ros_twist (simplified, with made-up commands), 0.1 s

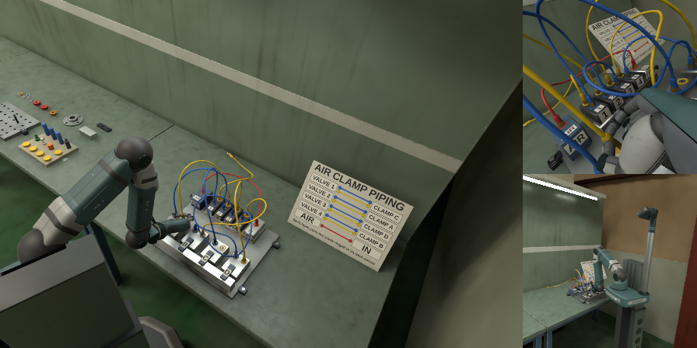R 177 -440 86, 69 -56 -46, -65 -76 -7, 1, tips 15 35 106, 19 55 110, 7 46 62. Base. Camera -627 -119 1156, 54 -48 -70, -59 -80 9

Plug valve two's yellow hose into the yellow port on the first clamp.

twist: {linear: {x: -0.002, y: 0.003, z: -0.022}, angular: {x: -0.03, y: -0.02, z: 0.00}}
gripper: {position: 0.000}
thumb: {thumb_x: 0.000, thumb_y: 0.000, thumb_z: 0.000}
index: {index_x: 0.000, index_y: 0.000, index_z: 0.000}
middle: {middle_x: 0.000, middle_y: 0.000, middle_z: 0.000}
cmd_vel: {linear: {x: 0.000, y: 0.000}, angular: {z: 0.00}}
